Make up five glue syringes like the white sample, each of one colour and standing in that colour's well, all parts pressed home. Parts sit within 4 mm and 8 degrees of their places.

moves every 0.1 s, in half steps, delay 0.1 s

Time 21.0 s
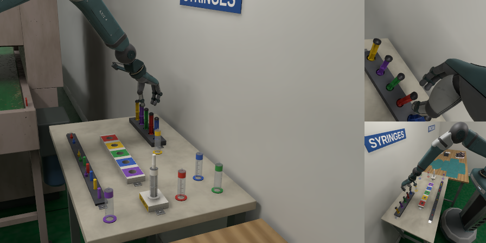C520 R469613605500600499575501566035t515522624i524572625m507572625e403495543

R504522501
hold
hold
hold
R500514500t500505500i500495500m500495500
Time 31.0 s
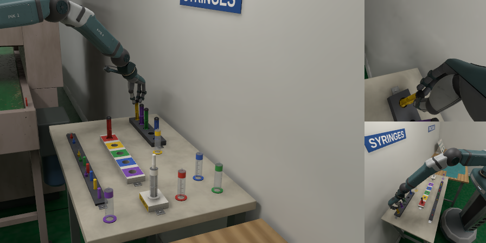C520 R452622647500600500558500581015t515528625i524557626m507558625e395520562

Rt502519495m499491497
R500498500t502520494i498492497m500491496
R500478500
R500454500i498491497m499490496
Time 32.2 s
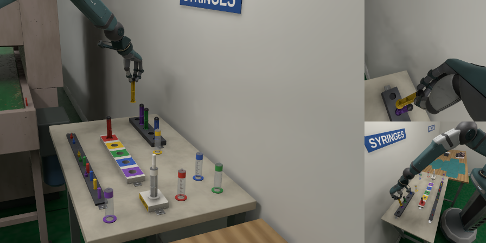C520 R449595633501600500561499579010t516532624i524558625m506556625e391490551

R483506395498510501500
R481508394498510501500
R483510395498510499500
R482514397500510500500
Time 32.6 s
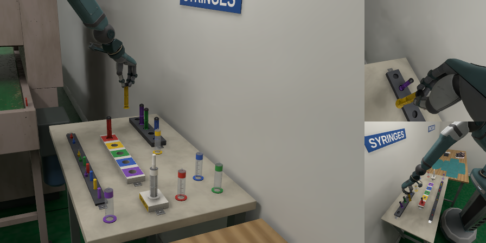C520 R445595612500600500566500575011t516531624i524558625m508556625e388479542

R482520397499512502500
R484526397498512501500
R485536402498512501500
R484544410500512500500
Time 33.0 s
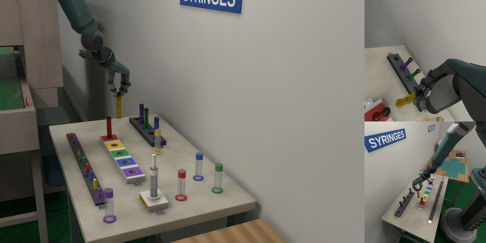C520 R441599590500600500572500569011t516531624i524558625m508556625e388473534

R488554428500510500500
R494560450498506499500
R498552472
R500538487
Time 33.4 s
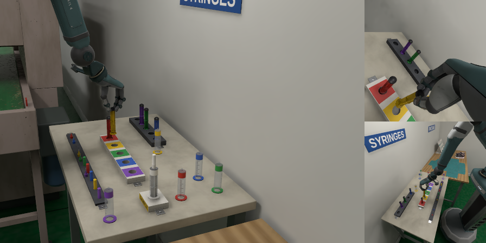C520 R438610575500600500577500564011t516531624i524558625m508556625e393476533

R501520496500502500500
Rt501526490i498489495
hold
hold
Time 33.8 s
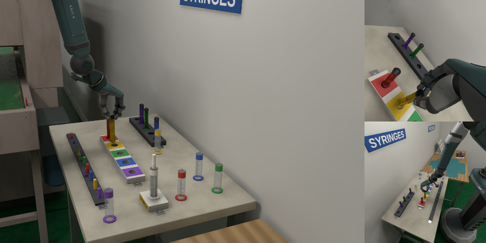C520 R438615574500600500578500563011t516531624i524558625m508556625e396479535

R504500501497494497500
R508502500495490496500
R506504500
R502504501498498499500
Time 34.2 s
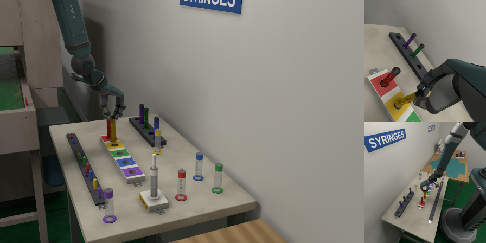C520 R439616574502600498575500566011t516531624i524557625m508556625e396479535

R500508500
R500512500
R500514500
R500512500
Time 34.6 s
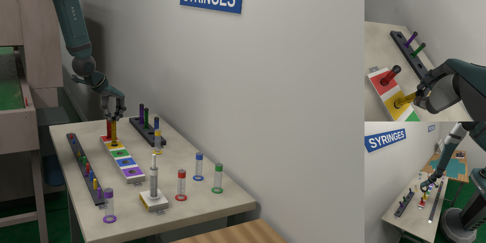C520 R439617574502600497575500567011t516531624i524557625m508556625e397481535

R500514500
R500514500
R500510500
Ri498490497m497486493
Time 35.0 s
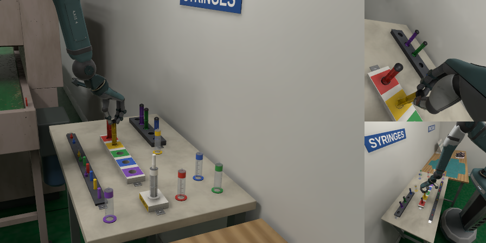C520 R439620574502600497575500567011t516531624i524557625m508556625e398483537

hold
hold
R498512499
R499518498
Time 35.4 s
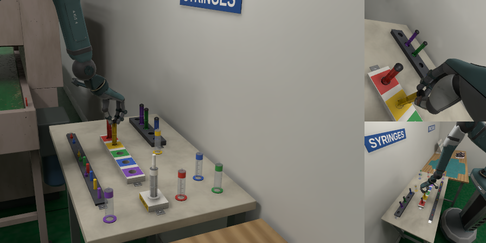C520 R439620574502600497575500567010t514532624i524557625m505556625e398483537

R499520498
R500520500
R500518500
R498516499t502523491i497489496m501486492
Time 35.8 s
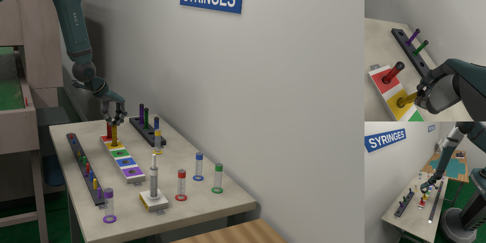C520 R439621574502600498575500567009t515532624i524557625m504556625e399484537

R499514498
hold
hold
hold
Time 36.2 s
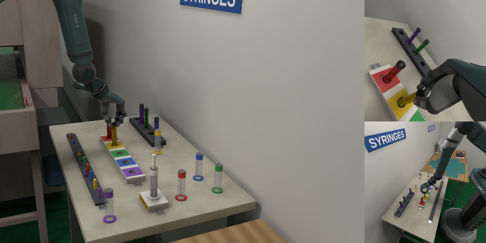C520 R439622574502600497575500567011t516531624i524558625m507555625e400485538

R500504500t500513496i499494498m499493497
R500500500t500501500i500500501m499500500
Rt500498500i500502500m500502500
Rt500496500i500504500m500504500
Rt500491500i501512499m501514500
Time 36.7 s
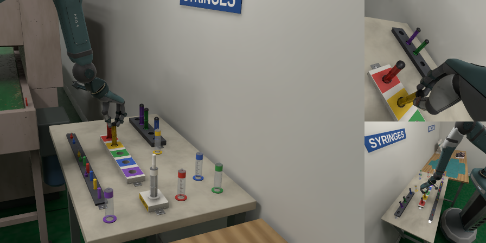C520 R439622574502600497575500566014t516529624i524559626m507557625e400485537

R500496500t499488500i500515499m500518500
R500478500t499495500i499511500m499514500
R501460504i499504500m499505500
R512456524500498500500t500502500m499499500
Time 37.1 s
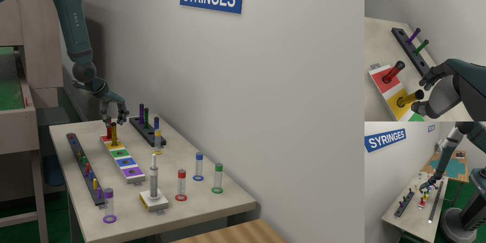C520 R439621574502600497575500567038t515519624i524572625m507573625e399484537

R525464549500496500500
R541480574502496501500i500499500
R549494589502496501500
R552500594501496502500
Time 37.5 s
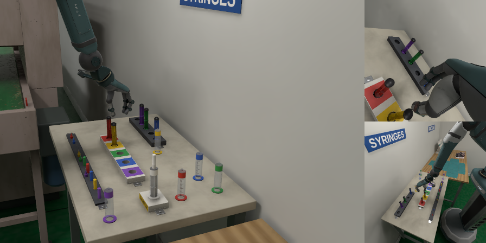C520 R444613583502600498573500568036t515521624i524572625m506572625e396481537

R551500596501496502500
R551500596502496501500
R550502594
R544506586504498501500
